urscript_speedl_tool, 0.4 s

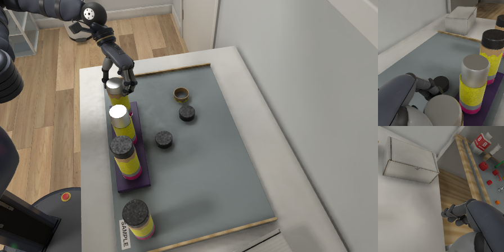R -158 519 -69, 0 100 0, 98 0 -22, 96, tips 15 -12 123, 21 106 124, 4 106 125, -13 107 122, -28 104 102. L -219 602 554, -20 87 -45, -92 -1 38, 53, tips 16 -13 124, 24 -80 126, 7 -81 125, -10 -43 56, -22 -42 51. Base. Camera 772, 2 83 56, 100 -2 0

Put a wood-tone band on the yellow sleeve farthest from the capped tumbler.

speedl(in_tool([0.000, 0.000, 0.000, 0.00, 0.00, 0.00]), a=5) # right
rq_move(0) # right
set_thumb([0.000, 0.000, 0.000]) # right
set_index([0.000, 0.000, 0.000]) # right
set_middle([0.000, 0.000, 0.000]) # right
set_ring([0.000, 0.000, 0.000]) # right
set_little([0.000, 0.000, 0.000]) # right
speedl(in_tool([-0.001, 0.000, 0.002, 0.00, 0.00, 0.00]), a=5) # left
rq_move(115) # left
set_thumb([-0.001, 0.036, 0.005]) # left
set_index([0.001, -0.020, 0.003]) # left
set_middle([0.001, -0.020, 0.003]) # left
set_ring([0.000, 0.000, 0.000]) # left
set_little([0.000, 0.000, 0.000]) # left
set_base([0.000, 0.000, 0.000])
